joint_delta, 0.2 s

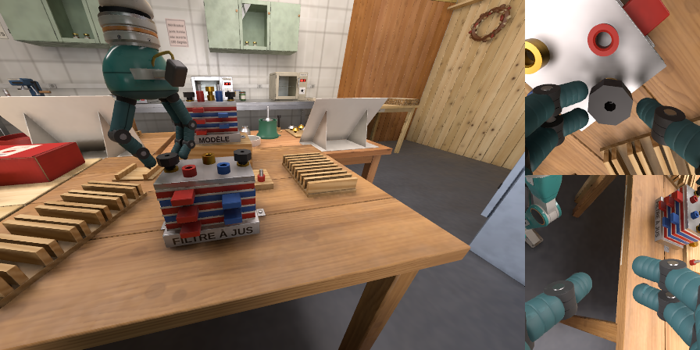R joints 33 51 20 125 -61 110 -173, 296 -223 281, -10 73 -68, 55 61 57, 30, tips 0 -24 145, 12 23 147, -12 23 146. L joints 115 93 -113 126 -81 67 -134, 361 321 154, 1 0 -100, -100 8 -1, 35, tips 0 27 145, 12 -26 146, -12 -26 147. Torso joints 473. Base. Head 28 27. Camera 189 43 255, 79 42 -45, 47 -88 0

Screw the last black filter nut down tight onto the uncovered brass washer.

R499499500500499500500501t500500500i500500500m500500500 L508497489498505498775503t500501500i500498500m500498499 B500500500 E499499
